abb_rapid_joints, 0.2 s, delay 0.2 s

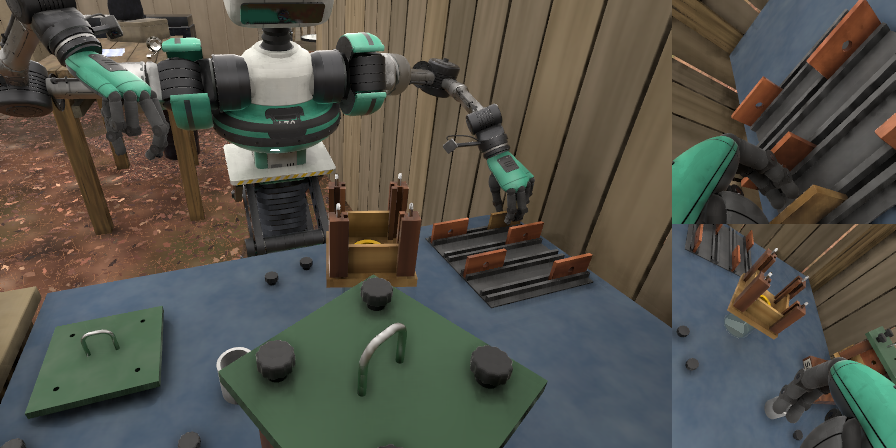R joints 132 89 -89 121 115 -80 -22, 405 -281 294, 13 -7 -99, 54 84 1, 44, tips 15 17 125, 23 76 126, 7 76 125, -10 40 66, -22 39 60. L joints 116 117 -115 132 52 -55 22, 387 455 50, 1 21 -98, -100 -2 -1, 25, tips 15 -27 125, 24 -67 126, 6 -66 126, -10 -40 66, -22 -40 59. Torso joints 197. Base. Camera 1057 -170 513, -82 26 -51, 30 95 0
T_ROB_R: MoveAbsJ [132.3,89.3,-88.9,121.4,115.2,-79.6,-22.4], vmax, fine, tool0;
T_ROB_R: g_MoveTo 44.2;
T_ROB_R: Set_thumb [14.9,17.0,124.7];
T_ROB_R: Set_index [23.5,76.2,125.7];
T_ROB_R: Set_middle [6.6,76.3,125.3];
T_ROB_R: Set_ring [-9.7,40.3,66.2];
T_ROB_R: Set_little [-21.6,39.3,59.5];
T_ROB_L: MoveAbsJ [115.9,117.2,-114.9,132.0,52.5,-54.8,22.4], vmax, fine, tool0;
T_ROB_L: g_MoveTo 24.6;
T_ROB_L: Set_thumb [14.6,-26.8,124.6];
T_ROB_L: Set_index [23.6,-66.7,125.8];
T_ROB_L: Set_middle [6.3,-66.1,125.6];
T_ROB_L: Set_ring [-10.1,-40.0,66.1];
T_ROB_L: Set_little [-21.6,-39.6,59.2];
Set_torso [197.2];
Set_base [0.0,0.0,0.0];

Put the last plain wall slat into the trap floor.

T_ROB_R: g_MoveTo 43.8;
T_ROB_R: Set_index [23.5,76.3,125.7];
T_ROB_R: Set_ring [-9.8,40.3,65.9];
T_ROB_R: Set_little [-21.5,39.0,59.1];
T_ROB_L: MoveAbsJ [115.9,117.3,-114.8,132.0,52.5,-54.8,22.4], vmax, fine, tool0;
T_ROB_L: g_MoveTo 12.0;
T_ROB_L: Set_thumb [14.6,-32.8,124.6];
T_ROB_L: Set_index [23.6,-59.5,125.8];
T_ROB_L: Set_middle [6.3,-60.1,125.6];
T_ROB_L: Set_ring [-10.2,-40.0,66.3];
T_ROB_L: Set_little [-21.2,-39.6,59.1];
Set_base [-0.1,0.0,0.0];
